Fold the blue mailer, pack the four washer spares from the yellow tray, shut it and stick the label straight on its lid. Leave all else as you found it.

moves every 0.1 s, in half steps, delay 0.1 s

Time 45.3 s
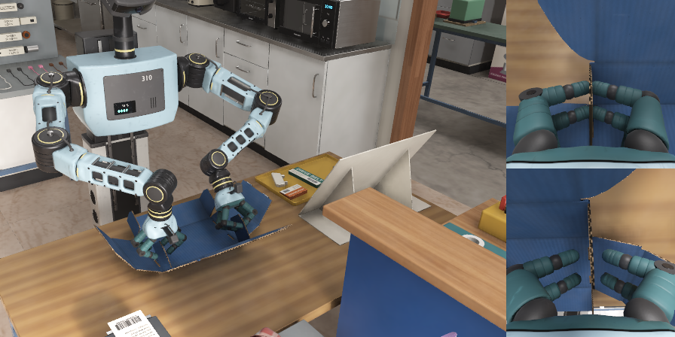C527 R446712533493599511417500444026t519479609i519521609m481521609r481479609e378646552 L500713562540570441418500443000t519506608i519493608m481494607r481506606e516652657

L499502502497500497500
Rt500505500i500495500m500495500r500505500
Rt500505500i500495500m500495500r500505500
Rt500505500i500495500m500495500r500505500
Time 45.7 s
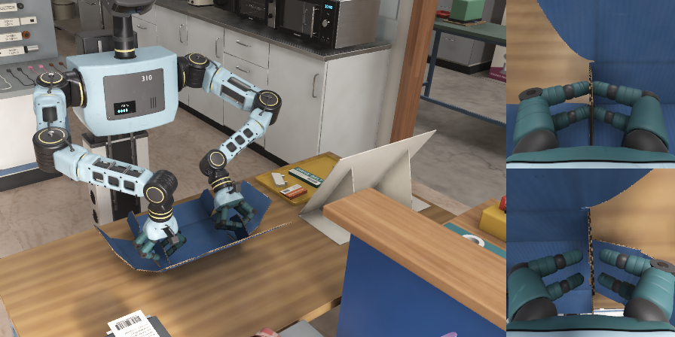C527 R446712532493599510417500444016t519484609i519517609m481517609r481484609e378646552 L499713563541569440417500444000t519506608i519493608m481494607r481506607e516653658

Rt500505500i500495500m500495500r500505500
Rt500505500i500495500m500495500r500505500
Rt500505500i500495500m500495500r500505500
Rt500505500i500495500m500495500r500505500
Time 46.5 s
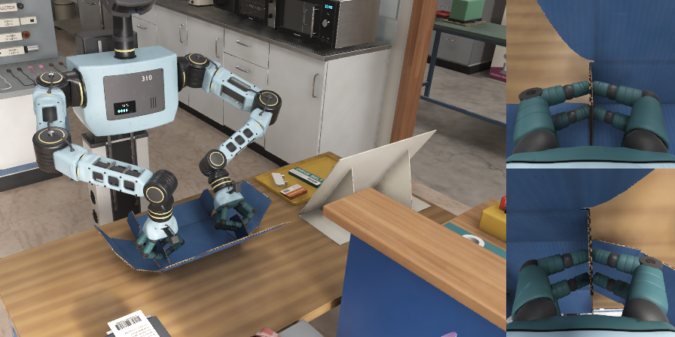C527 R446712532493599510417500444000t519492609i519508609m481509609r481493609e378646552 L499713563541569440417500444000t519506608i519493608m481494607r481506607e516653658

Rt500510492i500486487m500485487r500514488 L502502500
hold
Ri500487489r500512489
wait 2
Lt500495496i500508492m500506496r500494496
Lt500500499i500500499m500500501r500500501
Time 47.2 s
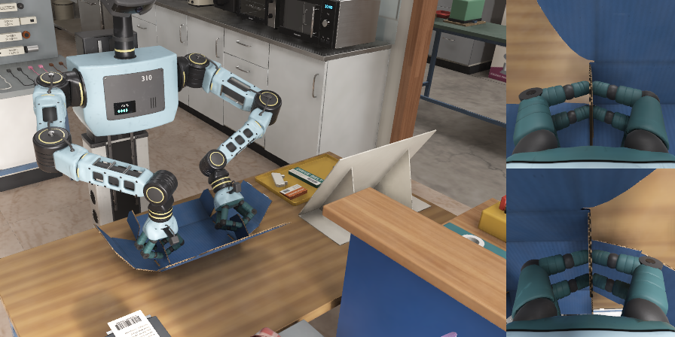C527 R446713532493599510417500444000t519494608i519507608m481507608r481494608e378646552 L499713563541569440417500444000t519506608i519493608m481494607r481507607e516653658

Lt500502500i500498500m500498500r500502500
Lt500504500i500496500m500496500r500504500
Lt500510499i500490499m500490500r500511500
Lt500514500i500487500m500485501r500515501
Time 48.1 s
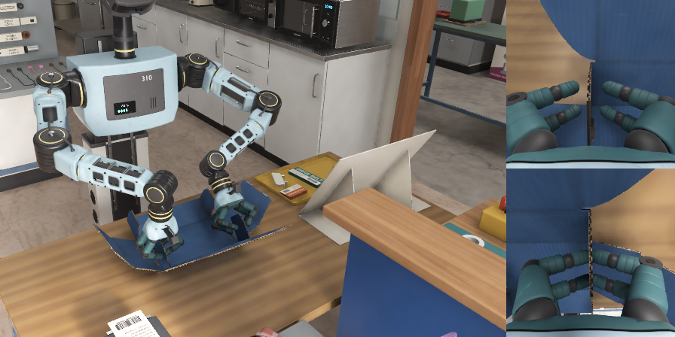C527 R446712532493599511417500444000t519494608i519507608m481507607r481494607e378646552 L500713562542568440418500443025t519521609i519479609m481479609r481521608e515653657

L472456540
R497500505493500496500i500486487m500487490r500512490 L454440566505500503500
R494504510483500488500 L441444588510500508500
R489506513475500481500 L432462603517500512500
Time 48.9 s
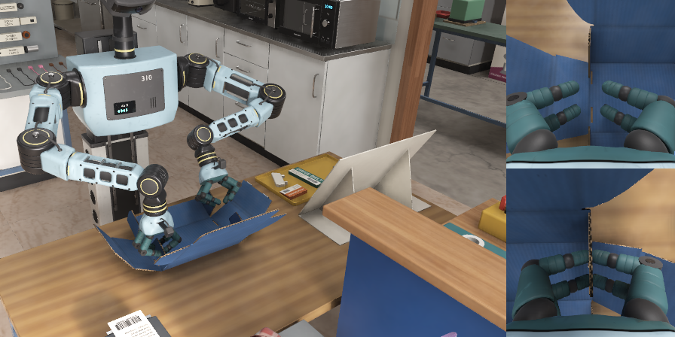C527 R444714534504600494417499444000t519494608i519507608m481507607r481494606e369646550 L484704585535578448417499444025t519521609i519479609m481479609r481521609e519649665

R488516517465500475500 L430526603524498513500
R489516515468500477500 L445532581517498510500
R489518515468500477500 L465524552
R493516512473500480500
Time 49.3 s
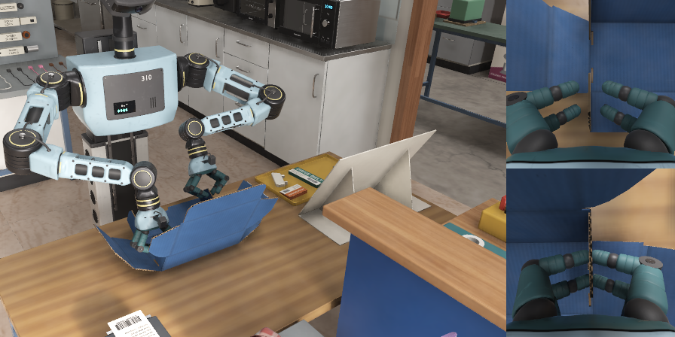C527 R443715536516596476417500444000t519494608i519506607m481507607r481494606e360647549 L474708600529585457418500443025t519521609i519479609m481479609r481521609e519651667

R496514507
R497510503490498492500 L497502505
Rm500487491r500512492
hold
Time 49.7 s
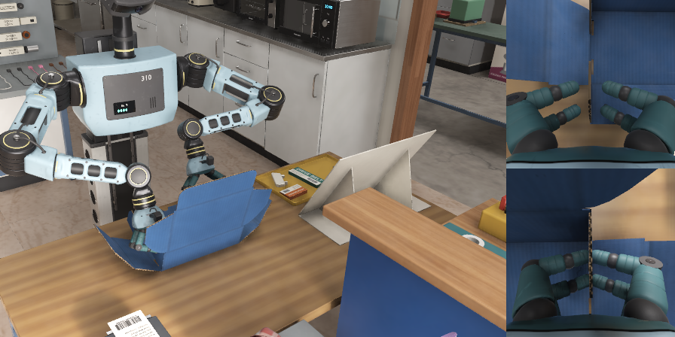C527 R442716537523591467417500444000t519494607i519506607m481507607r481494606e356648549 L473709602528586458418500443025t519521609i519479609m481479609r481521609e519652668

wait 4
L500500498
hold
hold
hold
L500520500497500497500
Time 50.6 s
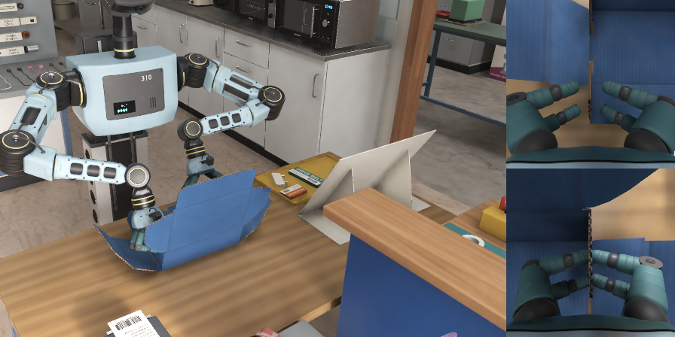C527 R442716537523591467418500443000t519494607i519506607m481507607r481494607e355648550 L472709602528586459418500443025t519521609i519479609m481479609r481521609e519652668

L498536500492500494500t500495499i500505500m500505500r500495500
L496536501492500494500
Lt500495500r500495500
Lt500495500i500505500m500505500r500495500
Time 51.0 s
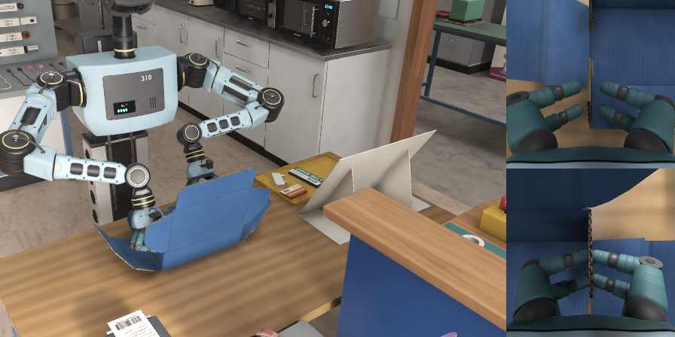C527 R442716537523591467418500443000t519494607i519506607m481507607r481494607e355648550 L472713602530585457418500443019t519517609i519482609m481482609r481518609e518654668

Lt500495500m500505500r500495500
Lt500495500i500504500r500495500
Lt500495500i500504500m500505500r500495500
L500500500t500495500i500504500m500505500r500495500
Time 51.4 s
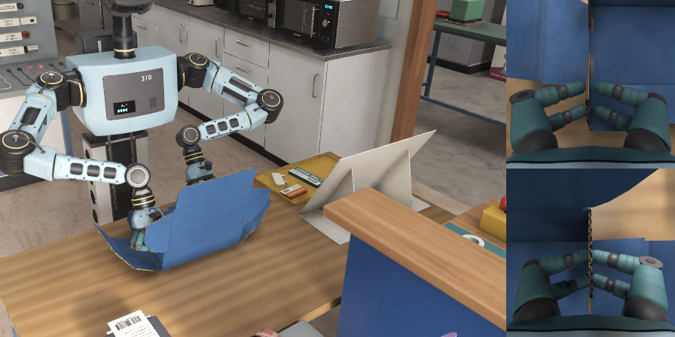C527 R442716537523591467418500443000t519494607i519506607m481507607r481494607e355648550 L472714602531584456418500443008t519511609i519487609m481487609r481512609e518655667

Lt500495500i500504500r500495500
Lt500496500i500504500m500505500r500495500
Lt500499499i500502499m500502499r500498499
Ri500486486m500488491 Lt500495495i500508493m500508493r500492493
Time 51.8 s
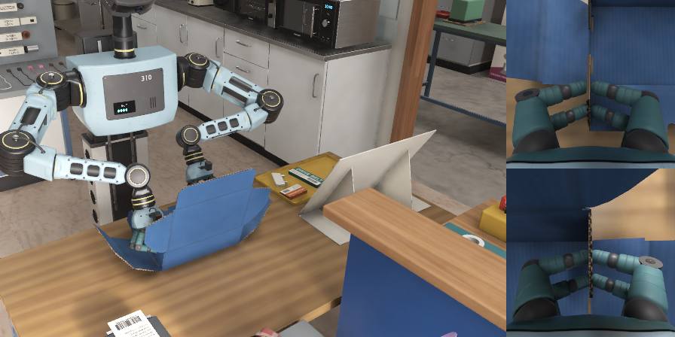C527 R442716537523591467418500443000t519494607i519506607m481507607r481494607e355648550 L472714602531584456418500443000t519506610i519490609m481491610r481507610e518655668

Lt500492492i500514488m500514488r500487488
Lt500491491i500515487m500515486r500486486
L500500500t500491493i500514489m500514488r500487488
L503500495512500507500t500492493i500513489
L508500490524500515500m500513489
L511498485534500523500
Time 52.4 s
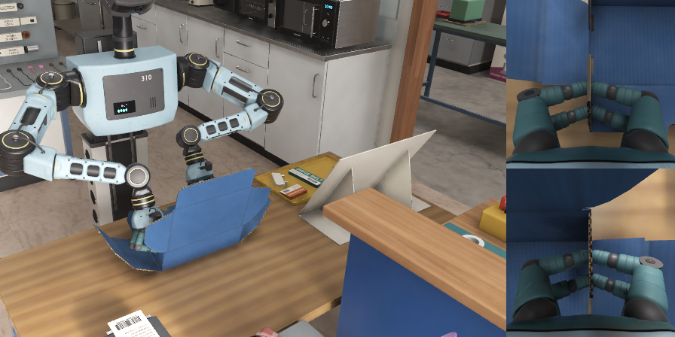C527 R442716537524591467418500443000t519494607i519506607m481507607r481494607e355648550 L472714602531585456418500443000t519505607i519492607m481493607r481506608e518655667

L512496481540500528500
L512498481542500529500
L513498478542500531500
L514500480542500531500
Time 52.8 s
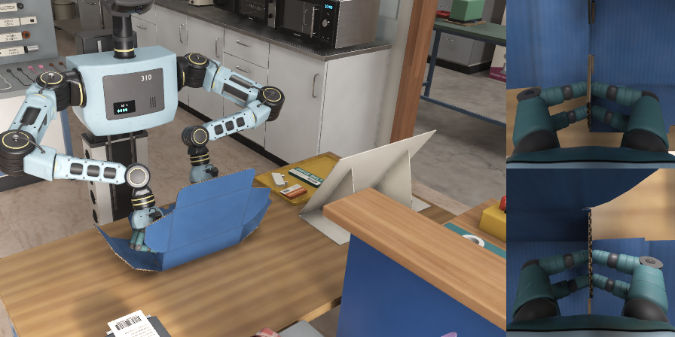C527 R442716537524591466418500443000t519494607i519506607m481507607r481494607e355648550 L474714600520594474418501443000t519505607i519492607m481493607r481506607e518652665

L514502480542500529500
L514504480540500529500
L512506481540498529500
L512508481542498529500
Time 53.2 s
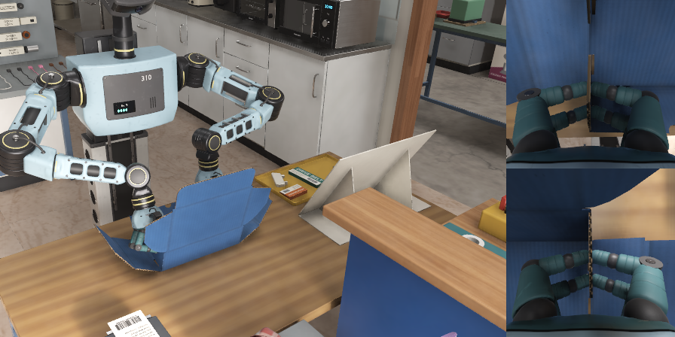C527 R442716537524591466418500443000t519494607i519506607m481507607r481494607e355648550 L476714597505600496417501444000t519505607i519493607m481493607r481506607e518650661

L512510481542498529500
L512510481542500529500
R500506500498500500500 L510512481540500529500
R497510505493500496500 L507510486530500522500
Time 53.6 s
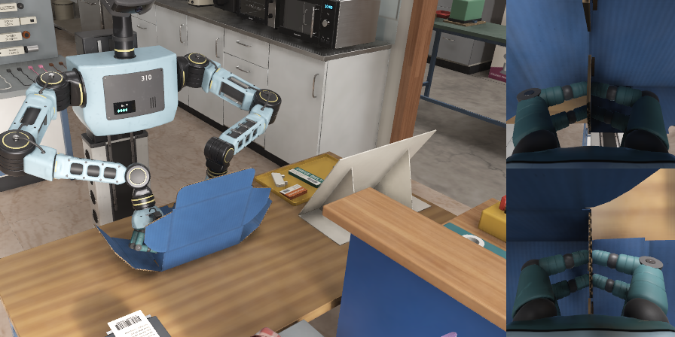C527 R442716537524591466418500443000t519494607i519506607m481507607r481494607e355648550 L477715595489598517418501443000t519505607i519493607m481493607r481506607e515651654

R492512510486500491500
R487516515480500486500
R486516518478498485500
R485514516478500487500 Lt500492495m500513488
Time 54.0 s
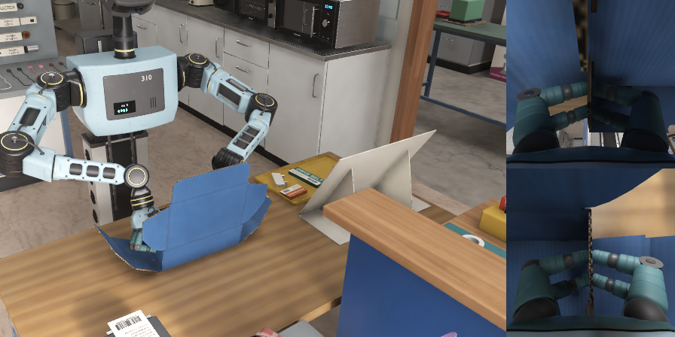C527 R442717538527588461418500443000t519494607i519507607m481507608r481494608e353650550 L478716593480593530417500444000t519505607i519493607m481493607r481506607e511653649

R489514513481500488500
R492512510483500490500m500487490r500513489
R496512509486500491500
R496512507486500491500
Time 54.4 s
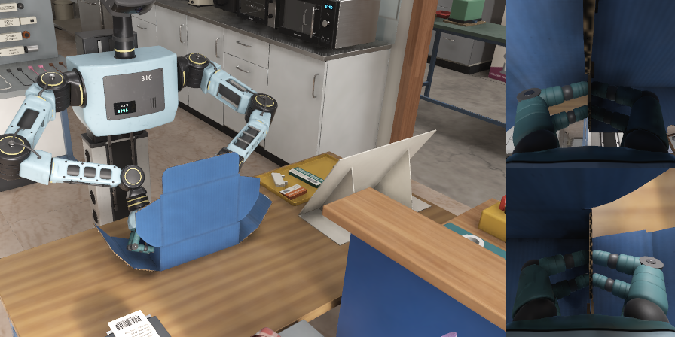C527 R440718539533581452418500443000t519494607i519507607m481507608r481494608e350652551 L478716593480593530417500444000t519505607i519493607m481493607r481506607e511653649

R496512509487498491500
R494514508488498493500i500487489m500486487r500513487
R496514507
L498500500
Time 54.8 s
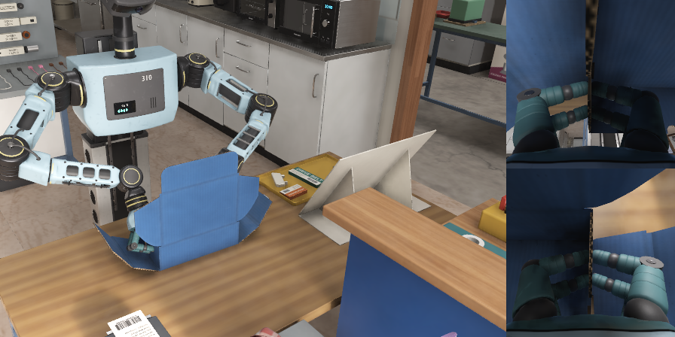C527 R440718540536578449418501443000t519494607i519507607m481507608r481494608e349653551 L478716593480593530417500444000t519505608i519492607m481493607r481505607e511653649

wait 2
Lt500494495i500510492m500511491r500491492
Lt500498499i500504498m500504498r500497498
Lt500501500i500499500m500499500r500501500
Lt500503500i500497500m500497500r500503500
Lt500505500i500495500m500495500r500505500
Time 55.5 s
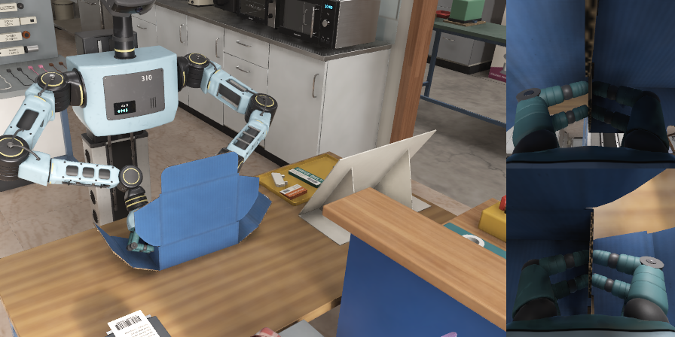C527 R440718540536578449418501443000t519494607i519507607m481506607r481494607e349653551 L478716593480593530417500444000t519507608i519491608m481491608r481507608e511653649

Lt500510500i500491500m500491500r500510500
Li500493501m500491501r500508501
Lt500505501i500496501m500496501
L500492500t500506501i500495501m500495501r500507501
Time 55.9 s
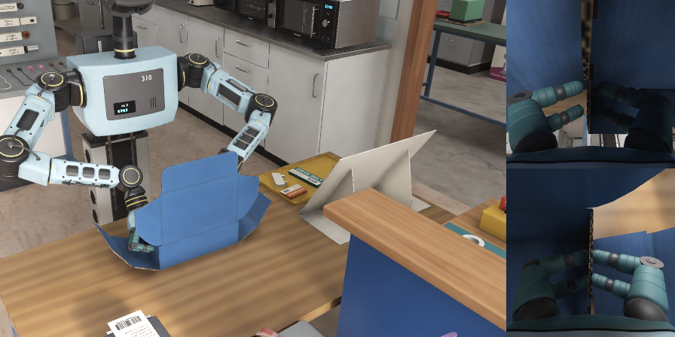C527 R440718540536578449418501443000t519494607i519507607m481506607r481494607e349653551 L478716593480593530418500443017t519516608i519483608m481482608r481515608e511653649

L500454502500496498500t500513506i500487506m500488506r500514506
L503412503497488497500t500512505r500513506e522456513
L513388511491464490500i500491504e536448537
L523388517484438483500
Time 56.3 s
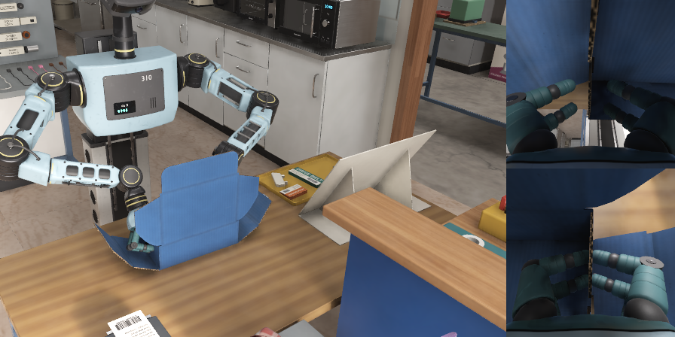C527 R440718540536578449418501443000t519494607i519507607m481506607r481494607e349653551 L478709593480594528420501441040t519528614i519473614m481472613r481527613e513650650

L530404524478416478500
L535422527476404477500
L538438528478398478500
L537448526481396480500
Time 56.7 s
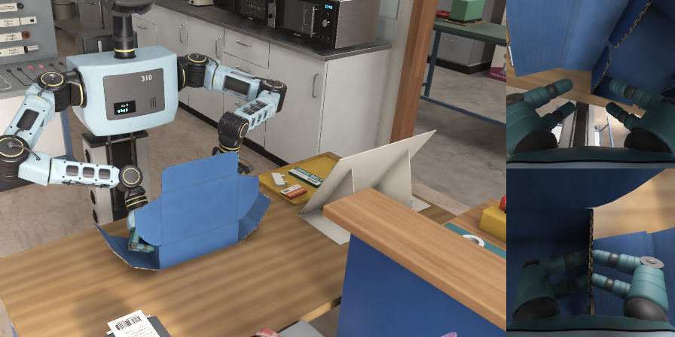C527 R440718540536578449418501443000t519494607i519507607m481506607r481494607e349653551 L483694596483598509451500413043t519530614i519470614m481470614r481530614e519643660

L541456525486394485500
L544462522492392492500
L548468521498392500500
L550474521502392510500
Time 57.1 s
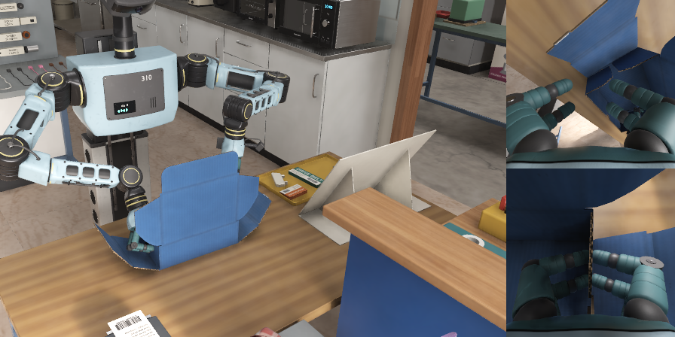C527 R440718540536578449418501443000t519494607i519507607m481506607r481494607e349653551 L490688600491599494506494400043t519530614i519470614m481470614r481530614e523640672

R496514501 L554480520507394519500
L556488518510396526500
L558492517514400534500
L557498515516402539500
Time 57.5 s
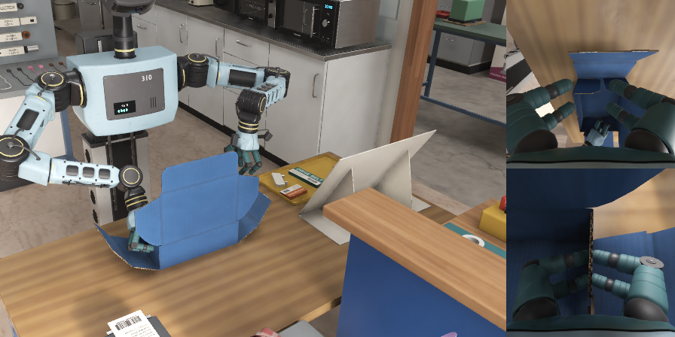C527 R440718540536578449418501443000t519494607i519507607m481506607r481494607e349653551 L498685602485598490559501419043t519530614i519470614m481470614r481530614e524638681

L559504515516402541500
L559510515516402541500e498498542
L557520513516400541500e496498544
L555530514518400539500
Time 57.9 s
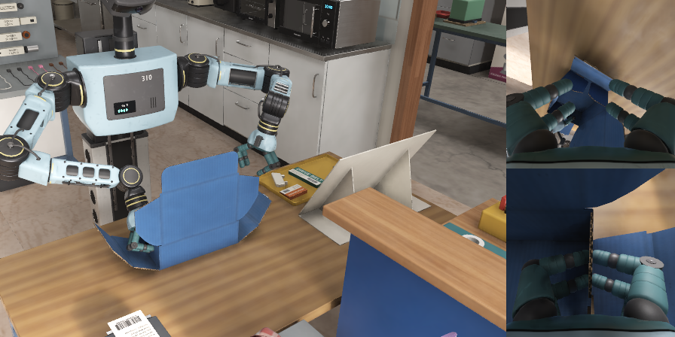C527 R440718540536578449418501443000t519494607i519507607m481506607r481494607e349653551 L507685605470594487589523461043t519530614i519470614m481470614r481530614e523638687

L554550512521400538500
L553566508523400536500
L551582506526400533500
L547586505526406531500
